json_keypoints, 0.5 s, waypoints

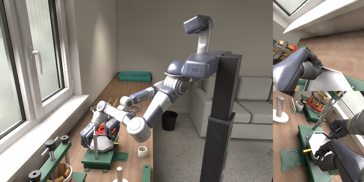R 410 348 100, 1 0 -100, 25 97 0, 0, tips 14 41 124, 24 53 125, 5 54 124, -10 43 56, -22 42 51. L 484 488 100, 0 0 -100, -25 -97 0, 0, tips 13 -41 124, 22 -54 125, 5 -54 124, -10 -43 56, -22 -42 51. Base. Camera -290 1072 735, 56 -77 -31, -81 -59 1
{"right": {"points": [409.1, 348.5, 220.0, 407.4, 338.5, 100.0, 412.4, 357.8, 100.0], "thumb": [14.1, 41.0, 123.6], "index": [23.6, 53.5, 124.8], "middle": [4.8, 53.8, 124.2], "ring": [-10.0, 42.7, 55.8], "little": [-21.8, 41.5, 51.3]}, "left": {"points": [484.4, 488.0, 220.3, 481.8, 477.8, 100.4, 486.8, 497.2, 100.3], "thumb": [12.8, -40.9, 123.9], "index": [22.4, -53.6, 125.4], "middle": [5.2, -53.6, 124.5], "ring": [-10.1, -43.1, 55.9], "little": [-22.0, -42.1, 50.8]}, "base": [0.0, 0.0, 0.000]}

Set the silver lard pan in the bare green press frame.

{"right": {"points": [408.2, 347.8, 211.8, 403.2, 338.9, 91.8, 408.2, 358.2, 91.8], "thumb": [17.2, 69.0, 109.6], "index": [21.0, 42.0, 119.9], "middle": [5.3, 42.9, 119.3], "ring": [-10.1, 42.9, 55.5], "little": [-21.4, 41.5, 51.4]}, "left": {"points": [482.4, 486.4, 211.8, 477.2, 477.6, 91.8, 482.4, 497.3, 91.9], "thumb": [16.4, -68.8, 110.0], "index": [19.6, -36.6, 117.4], "middle": [5.0, -43.1, 118.9], "ring": [-10.6, -42.6, 55.5], "little": [-21.6, -42.1, 50.7]}}
